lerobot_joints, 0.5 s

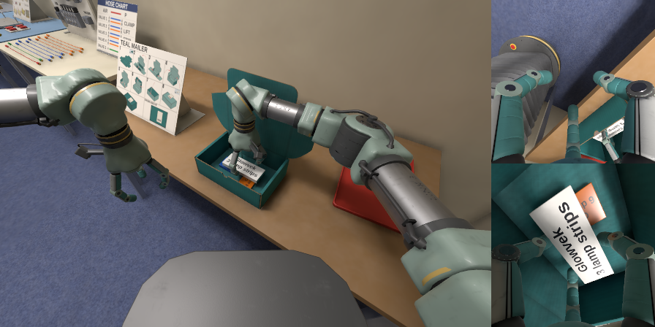R joints 81 7 -83 69 -138 113 120, 566 0 841, 0 0 -100, 10 100 0, 67, tips 0 -40 146, 40 22 147, -33 18 146. L joints 109 53 -108 122 -112 99 66, 414 252 927, -1 0 -100, 86 50 -1, 66, tips 0 41 146, 36 -21 147, -35 -20 147. Torso joints 304. Base. Head -1 47. Camera 106 1 1338, 68 -1 -73, -1 -100 0
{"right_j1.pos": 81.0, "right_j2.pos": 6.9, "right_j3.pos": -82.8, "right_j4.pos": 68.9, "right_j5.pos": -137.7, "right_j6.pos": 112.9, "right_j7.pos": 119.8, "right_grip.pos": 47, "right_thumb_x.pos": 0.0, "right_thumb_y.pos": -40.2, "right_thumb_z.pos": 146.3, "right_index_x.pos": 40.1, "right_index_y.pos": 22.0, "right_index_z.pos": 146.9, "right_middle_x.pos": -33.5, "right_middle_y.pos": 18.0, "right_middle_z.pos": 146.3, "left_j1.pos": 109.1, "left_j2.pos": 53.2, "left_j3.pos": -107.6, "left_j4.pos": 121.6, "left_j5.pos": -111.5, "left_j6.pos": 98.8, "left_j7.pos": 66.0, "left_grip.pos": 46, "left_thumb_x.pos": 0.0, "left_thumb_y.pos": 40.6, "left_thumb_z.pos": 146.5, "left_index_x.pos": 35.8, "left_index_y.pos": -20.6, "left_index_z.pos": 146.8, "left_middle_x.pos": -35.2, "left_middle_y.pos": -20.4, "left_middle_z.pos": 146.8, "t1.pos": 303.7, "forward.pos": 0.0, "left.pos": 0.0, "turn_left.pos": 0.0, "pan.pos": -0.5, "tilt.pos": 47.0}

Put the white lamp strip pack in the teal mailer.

{"right_j1.pos": 80.9, "right_j2.pos": 7.0, "right_j3.pos": -82.8, "right_j4.pos": 69.1, "right_j5.pos": -137.7, "right_j6.pos": 112.9, "right_j7.pos": 120.0, "right_grip.pos": 52, "right_thumb_x.pos": 0.0, "right_thumb_y.pos": -45.6, "right_thumb_z.pos": 146.4, "right_index_x.pos": 39.7, "right_index_y.pos": 23.5, "right_index_z.pos": 146.9, "right_middle_x.pos": -39.4, "right_middle_y.pos": 22.5, "right_middle_z.pos": 146.4, "left_j1.pos": 109.1, "left_j2.pos": 53.2, "left_j3.pos": -107.6, "left_j4.pos": 121.6, "left_j5.pos": -111.5, "left_j6.pos": 98.9, "left_j7.pos": 66.0, "left_grip.pos": 47, "left_thumb_x.pos": 0.0, "left_thumb_y.pos": 40.8, "left_thumb_z.pos": 146.5, "left_index_x.pos": 36.0, "left_index_y.pos": -20.8, "left_index_z.pos": 146.8, "left_middle_x.pos": -35.5, "left_middle_y.pos": -20.4, "left_middle_z.pos": 146.8, "t1.pos": 303.7, "forward.pos": 0.0, "left.pos": 0.2, "turn_left.pos": 0.0, "pan.pos": -0.5, "tilt.pos": 47.0}
